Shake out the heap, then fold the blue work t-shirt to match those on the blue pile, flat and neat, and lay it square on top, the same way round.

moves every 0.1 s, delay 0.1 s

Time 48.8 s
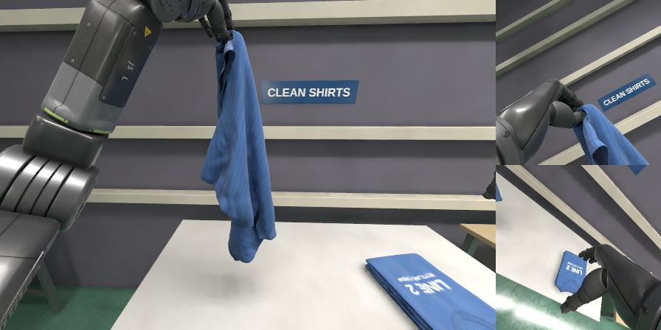C517 R619537316499600499505501600096t515488623i521606624m504606625r487607622l472604602e633553252 L489457371525546585494588453001t515463625i522446627m502447628r488453622l472451609e432520303 E503517

L502503487494485501500e506477486
L502503487494485502500e509477485
L502503487494485502500e512477484
L502504487494486502500e515478484
L501504487494486502500e517480483
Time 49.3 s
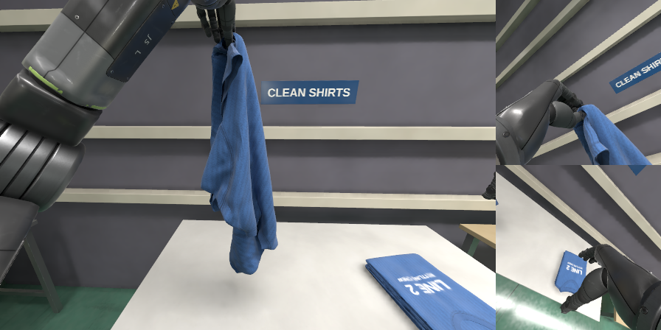C517 R619538316500600500505501600096t515488623i521606624m504606625r487607622l472604602e633553252 L490460365501556583506583444001t515463625i522447627m502447628r488453622l472451609e436508296 E503517

L501504487494485502500e521480482
L501503488494485502500e523481482
L502502489495486502500e524483483
L500501492497492501500
hold
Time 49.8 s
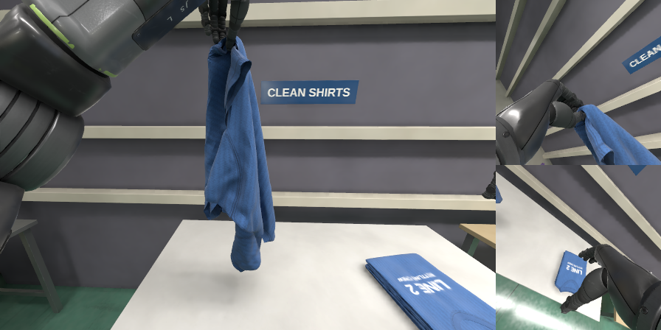C517 R619538316500600500505501600096t515488623i521606624m504606625r487607622l472604602e633553252 L491463359478564574518577439001t514463625i522447627m502447628r488453622l472451609e446500288 E503517

hold
hold
hold
hold
L501499499
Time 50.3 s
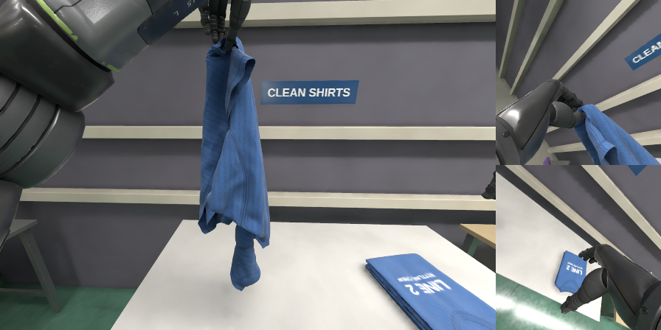C517 R619538316500600499505501600096t515488623i521606624m504606625r487607622l472604602e633553252 L490463359478564573519577439001t514463625i522447627m502447628r488453622l472451609e446500287 E503517

hold
hold
hold
hold
hold
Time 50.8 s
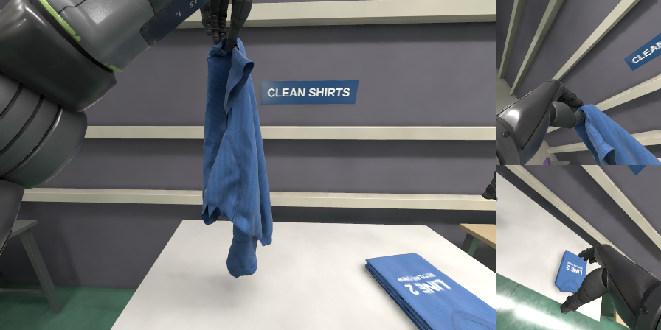C517 R619538316499600499505501600096t515488623i521606624m504606625r487607622l472604602e633553252 L490463359478564573519577439001t514463625i522447627m502447628r488453622l472451609e446500288 E503517

hold
hold
hold
hold
hold
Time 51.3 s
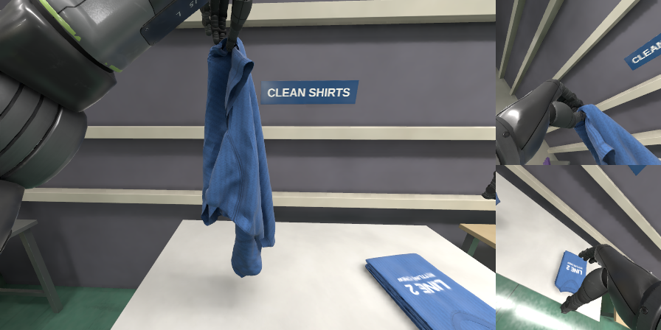C517 R619538316500600499505501600096t515488623i521606624m504606625r487607622l472604602e633553252 L491463359478564573519577439001t514463625i522447627m502447628r488453622l472451609e446500288 E503517

hold
hold
hold
hold
hold
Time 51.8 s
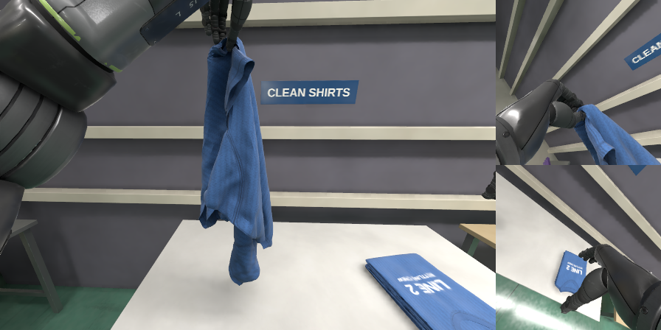C517 R619538316500600499505501600096t515488623i521606624m504606625r487607622l472604602e633553252 L490463359478564573519577439001t514463625i522447627m502447628r488453622l472451609e446500288 E503517

hold
hold
hold
hold
hold
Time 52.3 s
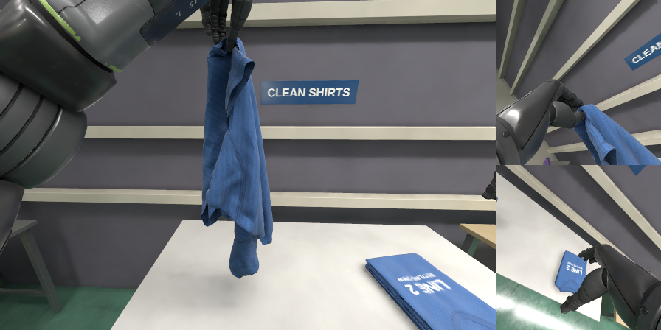C517 R619538316500600499505501600096t515488623i521606624m504606625r487607622l472604602e633553252 L490463359478564573519577439001t514463625i522447627m502447628r488453622l472451609e446500288 E503517

hold
hold
hold
hold
hold
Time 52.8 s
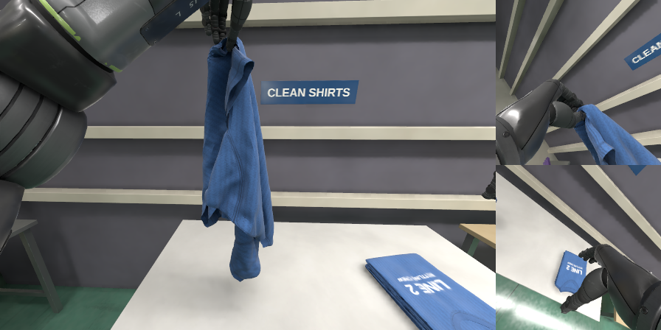C517 R619538316500600499505501600096t515488623i521606624m504606625r487607622l472604602e633553252 L490463359478564573519577439001t514463625i522447627m502447628r488453622l472451609e446500288 E503517

hold
hold
hold
hold
hold
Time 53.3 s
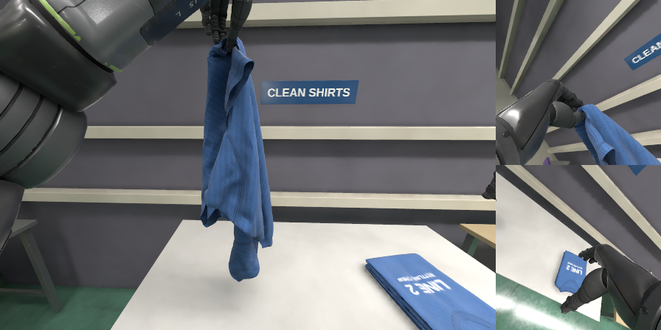C517 R619538316500600499505501600096t515488623i521606624m504606625r487607622l472604602e633553252 L490463359478564573519577439001t514463625i522447627m502447628r488453622l472451609e446500288 E503517

hold
hold
hold
hold
hold
hold
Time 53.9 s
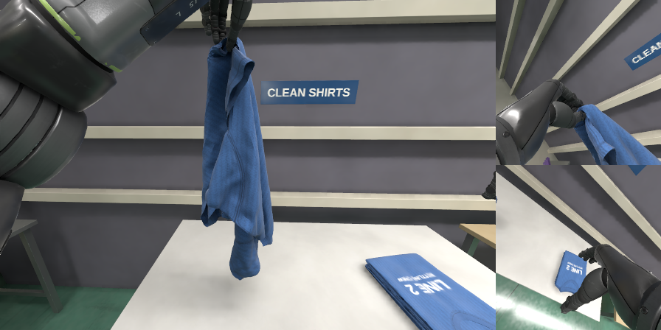C517 R619538316500600499505501600096t515488623i521606624m504606625r487607622l472604602e633553252 L490463359478564573519577439001t514463625i522447627m502447628r488453622l472451609e446500288 E503517

hold
hold
hold
hold
R491503503501498492500t500503501i500497501m500497500r500497500l500498501
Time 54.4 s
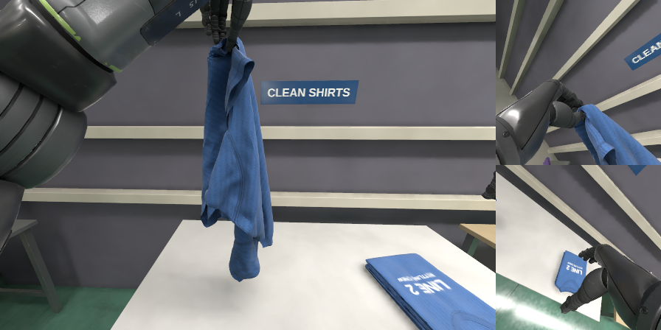C517 R619538316500600499505501600096t515488623i521606624m504606625r487607622l472604602e633553252 L490463359478564573519577439001t514463625i522447627m502447628r488453622l472451609e446500288 E503517

R483508507501496485500t500508501i500492501m500491500r500491500l500494503
R479510508501495483500t500512501i500489501m500488500r500488500l500492504
R480510508501495483500t500511500i500489500m500488500r500489500
R481510508501495483500t500511501i500495501m500498500r500495500l501495502
R481511508501495483500t500501500i500499500m500499500r500499500l501496502
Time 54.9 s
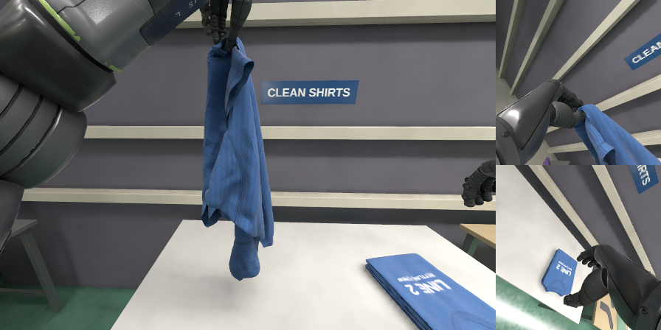C517 R611543321529596503496498600074t515503625i521592626m504593625r488593622l472595607e632553256 L490463359478564573519577439001t514463625i522447627m502447628r488453622l472451609e446500288 E503517

R481511507501495483500t500507500i500497500m500498500r500499500
R481511507501494483500t501520499i500489500m500493500
R481510508501495483500t500498500i500500499m500498500
R480511508501495483500e496496508
R480512507501495483500e497495506
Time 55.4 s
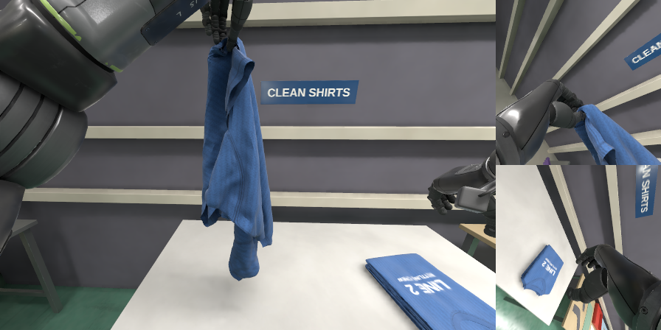C517 R603549326558581508486500599068t515507625i521589625m504590625r488592622l473593608e630553261 L491463359477564573519577439001t514463625i522447627m502447628r488453622l472451609e446500287 E503517

R482511507501495483500e496496508
R482511507501495483500
R482511507501495484500
R481512507501494484500
R482512507501494483500
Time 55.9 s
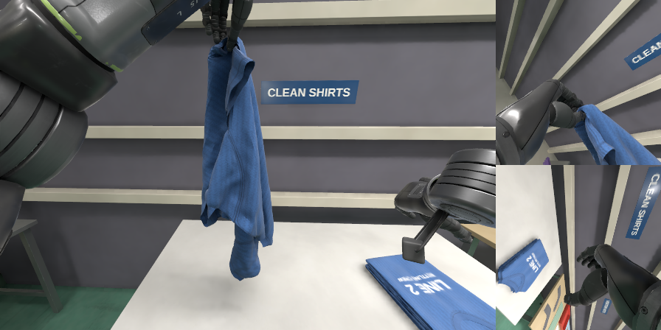C517 R594555331579559517477504597073t515503625i521591625m504591625r488592622l473593608e626552268 L491463359478564573519577439001t514463625i522447627m502447628r488453622l472451609e447500287 E503517

R482512507501495483500
R482512507501495483500
R482513507501495483500
R482513507501495483500
R482512507501495483500
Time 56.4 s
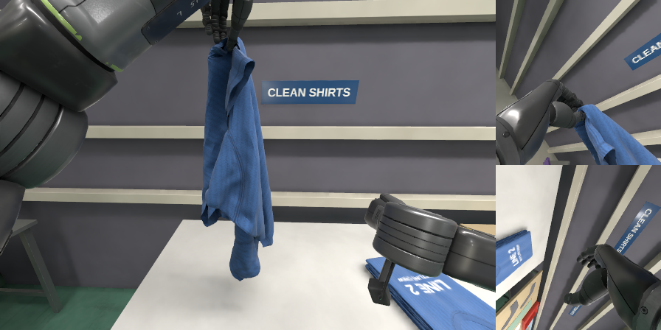C517 R586562336592530526470510595073t515503625i521591625m504591625r488592622l473593608e621554277 L491463359478564573519577439001t514463625i522447627m502447628r488453622l472451609e447500287 E503517

R483512507501495483500
R483512507501495483500
R483512507501495483500
R484513507501494483500e490501511
R484513507501494483500
